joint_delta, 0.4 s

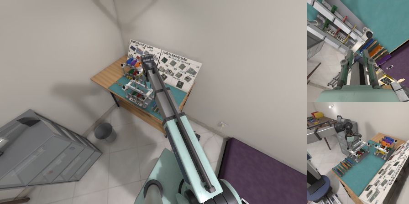R joints -53 99 125 124 0 -99 11, 470 562 223, 0 0 -100, 67 -74 0, 28. Torso joints 647. Base. Camera 15 210 826, 47 32 -82, 56 -83 0

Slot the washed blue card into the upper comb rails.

R519464473473499535691500 B500500500
